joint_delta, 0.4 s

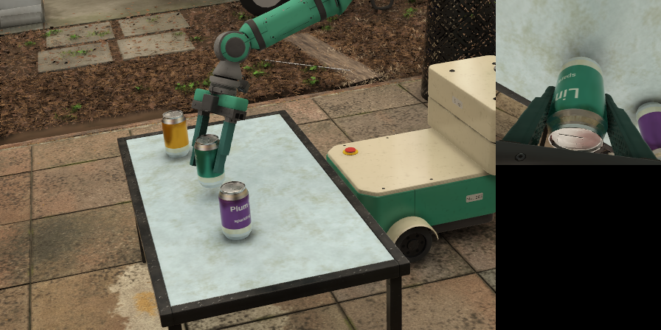R joints 95 -32 -90 70 -17 -51 -37, 575 361 486, 36 26 -89, -58 81 0, 64. Camera 809 1996 1261, -18 -88 -43, -97 24 -8

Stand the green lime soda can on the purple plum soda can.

R464461481579471415494492
